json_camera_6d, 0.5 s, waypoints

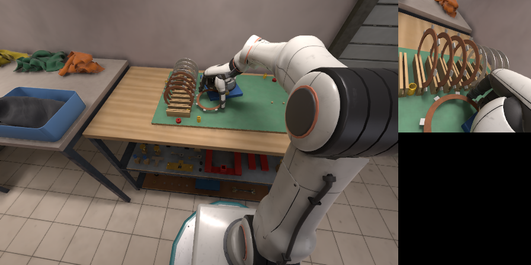R 59 -172 769, -8 63 77, -67 -60 43, 92, tips 22 -9 177, 21 144 178, 9 64 89, -15 60 80, -31 60 72. Base. Head 5 52. Camera 1313, 0 -62 -78
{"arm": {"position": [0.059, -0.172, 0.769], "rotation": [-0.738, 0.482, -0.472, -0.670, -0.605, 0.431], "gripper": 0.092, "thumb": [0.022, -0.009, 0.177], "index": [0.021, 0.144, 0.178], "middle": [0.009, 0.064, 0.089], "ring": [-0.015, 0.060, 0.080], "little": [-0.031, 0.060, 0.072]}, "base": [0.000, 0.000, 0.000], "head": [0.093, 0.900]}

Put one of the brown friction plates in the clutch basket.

{"arm": {"position": [0.078, -0.177, 0.745], "rotation": [-0.738, 0.481, -0.473, -0.670, -0.605, 0.431], "gripper": 0.076, "thumb": [0.022, 0.006, 0.180], "index": [0.022, 0.130, 0.181], "middle": [0.009, 0.063, 0.090], "ring": [-0.015, 0.060, 0.080], "little": [-0.031, 0.060, 0.072]}, "base": [0.000, 0.000, 0.000], "head": [0.093, 0.900]}
